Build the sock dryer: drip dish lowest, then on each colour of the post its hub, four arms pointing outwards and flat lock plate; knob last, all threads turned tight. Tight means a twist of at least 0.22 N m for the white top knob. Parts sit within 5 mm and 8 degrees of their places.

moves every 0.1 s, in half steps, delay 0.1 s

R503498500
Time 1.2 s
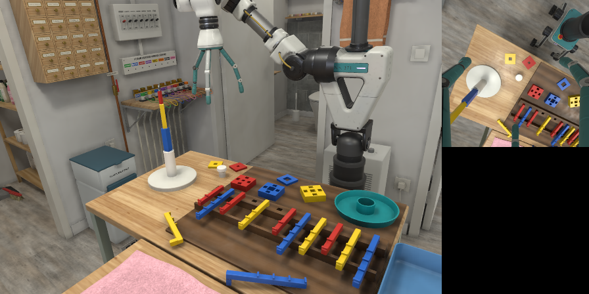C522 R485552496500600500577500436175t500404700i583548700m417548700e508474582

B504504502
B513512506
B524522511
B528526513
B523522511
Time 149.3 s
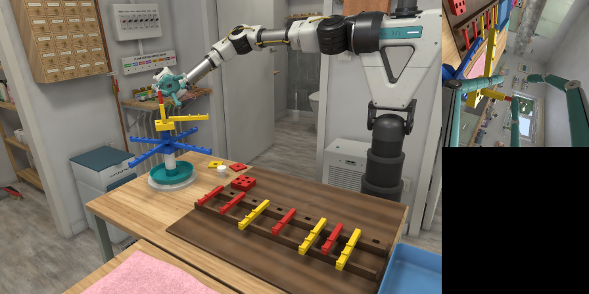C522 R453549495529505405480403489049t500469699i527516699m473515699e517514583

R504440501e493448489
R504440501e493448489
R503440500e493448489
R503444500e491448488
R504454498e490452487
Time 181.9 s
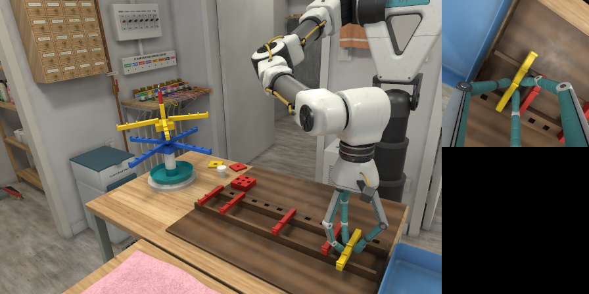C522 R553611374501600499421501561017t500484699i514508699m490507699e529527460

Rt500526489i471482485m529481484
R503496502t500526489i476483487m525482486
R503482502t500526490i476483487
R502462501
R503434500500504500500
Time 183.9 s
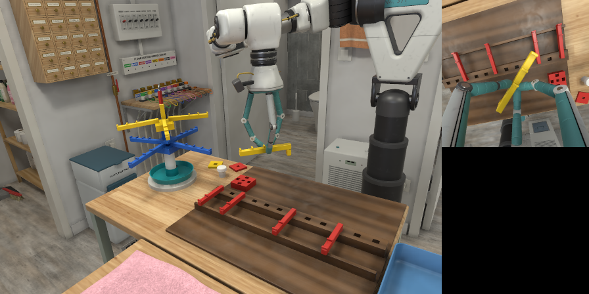C522 R514570425502600497493503600006t500487698i504506696m496506697e498509517

R416440617502550501500
R413440617500550500500
R415442619500550500500
R415446619500550500500
R415450619500550500500
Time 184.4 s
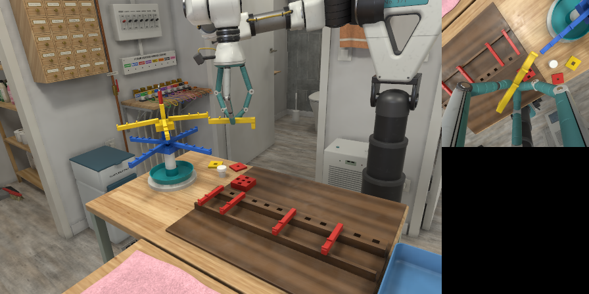C522 R496559448500600496527503596006t500487698i504506696m496506697e498503538

R412458622500550500500
R411466623500550500500
R410474625502550501500
R410482625502550501500
R410488625502550501500
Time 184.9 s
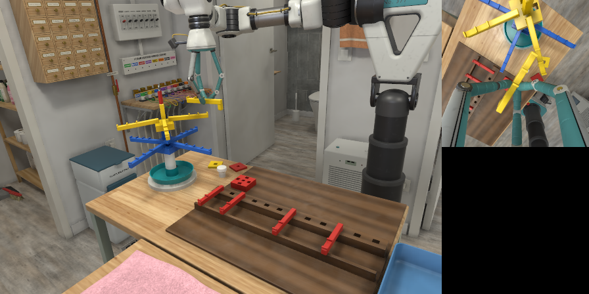C522 R477551474499600496560504580006t500487698i504506696m496506697e503497560

R408494624500550500500
R406496617499550502500
R397496592499550502500
R392498563500548503500
R397502528502542501500
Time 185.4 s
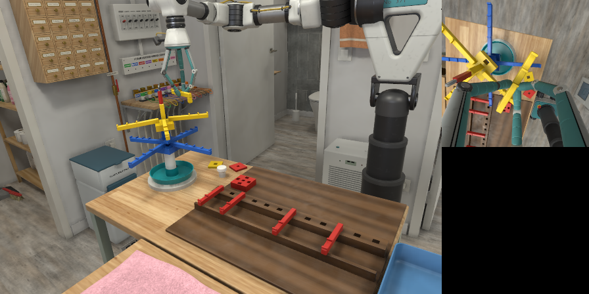C522 R456550499498600496585504552006t500487698i504506696m496506697e510493573

R414510506502534501500
R446528491502528501500
R477544484500522503500
R500548474500514503500
R511538470
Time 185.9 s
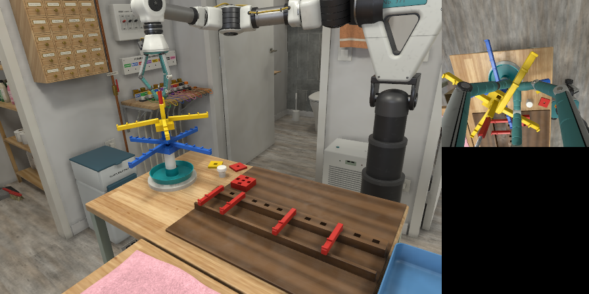C522 R438554502498600497596503529006t500487698i504506696m496506697e505496565

R510520475
R507508485
hold
hold
hold
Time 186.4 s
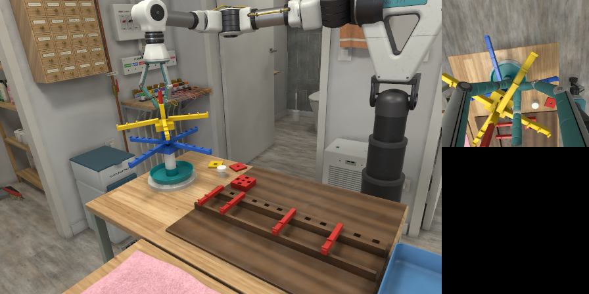C522 R439560498497600497596504526006t500487698i504506696m496506697e505497563

R504496501
hold
hold
R506496499
R506496499
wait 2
R503496500503502502500
R502496497508504503500
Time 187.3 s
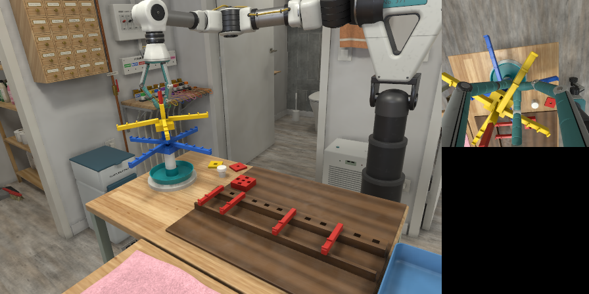C522 R439560498496600497597504526006t500487698i504506696m496506697e505497563

R504500495
R504504498
R504508501
R503510502
R504510501
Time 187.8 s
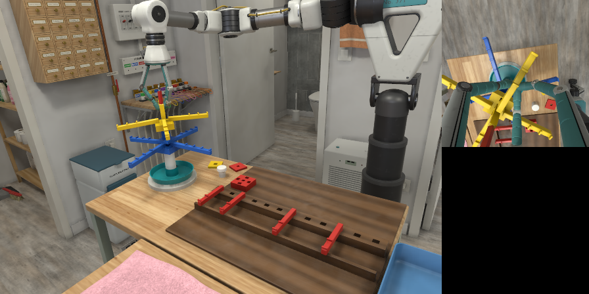C522 R439561498495600500597504525006t500487698i504506696m496506697e504498562

R503512500
R503514500
R504518501
R504518501
R504516501
